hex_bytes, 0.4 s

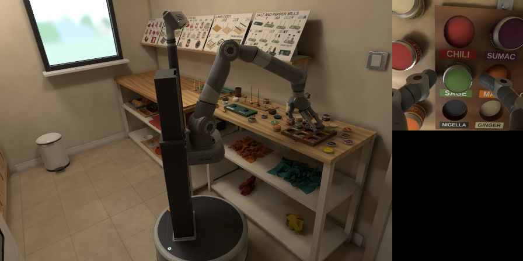R 540 632 1355, 12 99 5, 56 -3 -83, 62, tips 0 -42 176, 30 122 159, 0 42 178, -30 122 159. Base. Camera 675, -3 42 91, 100 8 0

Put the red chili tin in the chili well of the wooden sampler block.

8257FC74080D8067AC9B18008008008008008008007F4800800800800800800800
